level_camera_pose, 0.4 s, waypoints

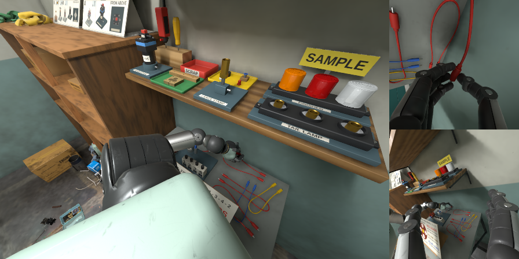R 418 237 -105, 3 7 100, 94 34 -5, 126, tips 0 -75 145, 23 74 147, 0 74 147, -23 74 147. L 239 621 469, 67 69 29, 20 -55 81, 11, tips 0 14 144, 23 -6 146, 0 -15 146, -23 -7 146. Base. Head 61 43. Camera 792, 0 68 73, 100 0 0
R604559224503507600594534495126t500500500i500500500m500500500r500500500 L560655367567569529520445581011t500500500i500500500m500500500r500500500 B500500500 E500500

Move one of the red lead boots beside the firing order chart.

L570644349578560518526443578000t500491496i500505497m500509496 E499500
